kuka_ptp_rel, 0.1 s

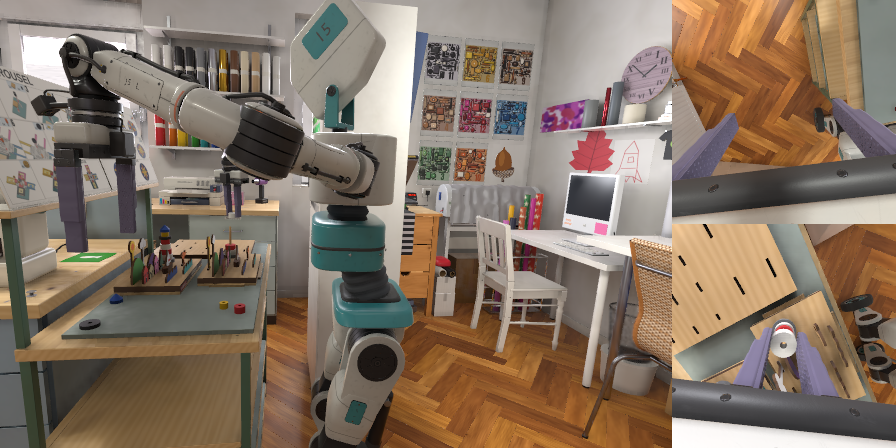R joints 93 67 -81 98 -90 105 -30, 443 -404 203, -3 -7 -100, -87 50 0, 32. L joints 106 65 -84 87 96 -111 24, 456 420 289, 0 0 -100, 0 -100 0, 128. Torso joints 389. Base. Camera 121 1007 416, -5 -98 -17, -100 4 4

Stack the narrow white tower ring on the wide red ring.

R: PTP_REL {A1 -0.69, A2 -0.49, A3 -0.11, A4 0.37, A5 -0.23, A6 -0.86, A7 -0.74}
R: GRIP(22.9)
L: PTP_REL {A1 0.03, A2 0.04, A3 0.02, A4 0.08, A5 0.02, A6 -0.02, A7 0.05}
